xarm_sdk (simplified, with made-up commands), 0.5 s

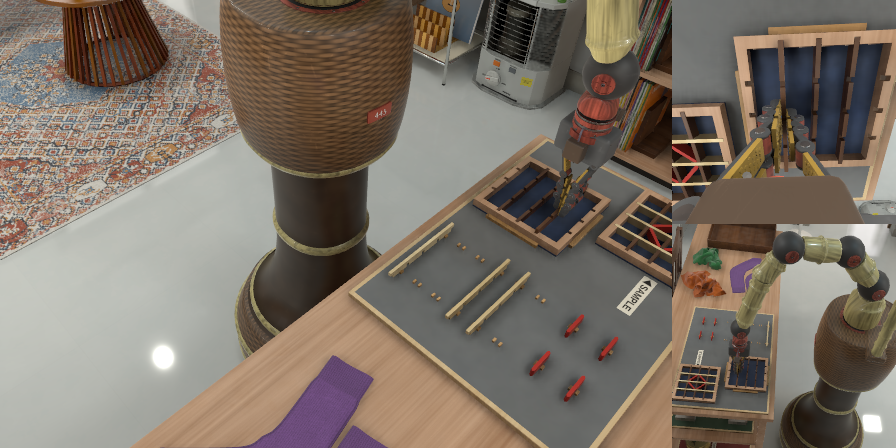R 538 175 53, 0 1 -100, -100 -9 0, 5. Base. Camera 918 -680 843, -55 44 -71, 63 78 0
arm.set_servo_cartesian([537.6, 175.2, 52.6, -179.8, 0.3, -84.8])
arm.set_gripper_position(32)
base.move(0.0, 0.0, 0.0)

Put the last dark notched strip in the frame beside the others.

arm.set_servo_cartesian([536.6, 175.2, 39.4, -180.0, -0.1, -84.7])
arm.set_gripper_position(0)
